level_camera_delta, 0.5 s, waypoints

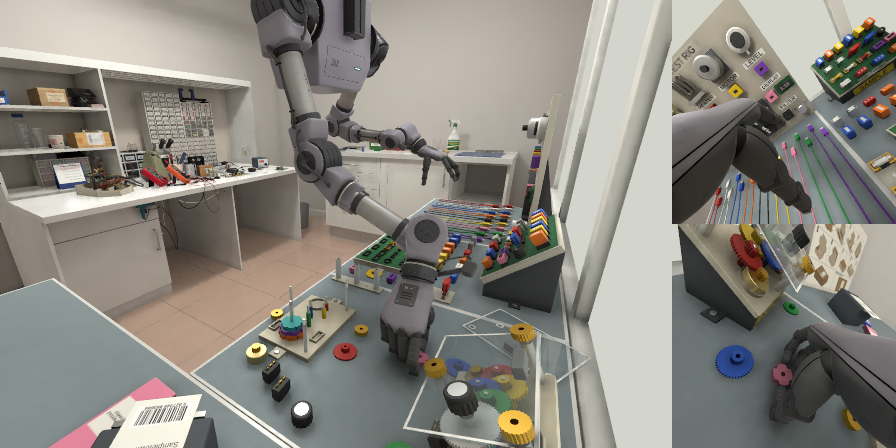R 136 394 424, 7 100 -5, -54 0 -84, 20, tips 15 22 108, 23 71 109, 5 44 74, -11 40 66, -27 38 60. L 381 202 1116, 20 97 -13, -81 24 53, 96, tips 15 12 123, 26 -105 124, 5 -106 125, -16 -106 122, -40 -102 103. Base. Camera 391, 0 31 95, 100 1 0

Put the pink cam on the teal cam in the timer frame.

R500502502500500500492t500503500i499493500m500500500r500500500l500500500 L500500500 B501500500
